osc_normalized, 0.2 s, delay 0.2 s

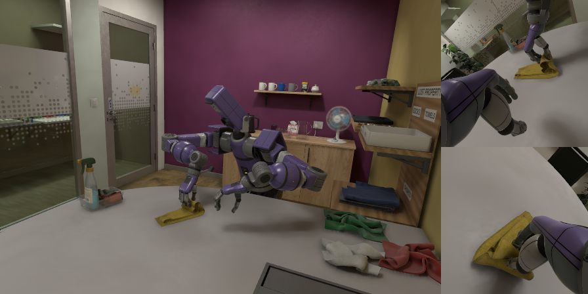R 500 12 48, -18 -1 -98, 98 6 -18, 8, tips 15 36 124, 21 59 125, 4 60 125, -13 55 121. L 518 253 113, 10 -15 -98, -54 83 -18, 47, tips 15 -16 125, 21 -78 126, 4 -78 126, -12 -79 121. Base. Camera 1330 910 617, -74 -64 -22, -66 75 4

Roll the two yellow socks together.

[0.012, 0.003, 0.003, 0.005, 0.143, -0.035, 0.92, 0.000, 0.000, 0.000, 0.000, 0.000, 0.000, 0.000, 0.000, 0.000, 0.000, 0.000, 0.000, 0.000, 0.000, 0.000, 0.000, 0.000, 0.000, 0.03, 0.000, 0.000, 0.000, 0.000, 0.000, 0.000, 0.000, 0.000, 0.000, 0.000, 0.000, 0.000, 0.000, 0.000, 0.000]
